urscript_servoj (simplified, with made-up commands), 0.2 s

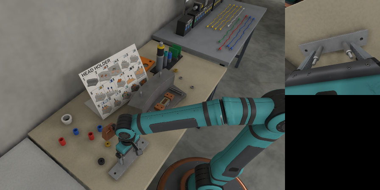R joints -64 -14 126 0 68 32, 252 383 56, 0 0 -100, -52 85 0, 109. Base. Camera -211 488 949, 65 -24 -72, -35 -94 1
servoj([-1.1097, -0.2402, 2.2042, -0.0041, 1.1786, 0.5658])
rq_move(2)
set_base([0.000, 0.000, 0.0000])

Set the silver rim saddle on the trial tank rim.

servoj([-1.1075, -0.2404, 2.2141, -0.0025, 1.1614, 0.5631])
rq_move(94)
set_base([0.000, 0.000, 0.0001])
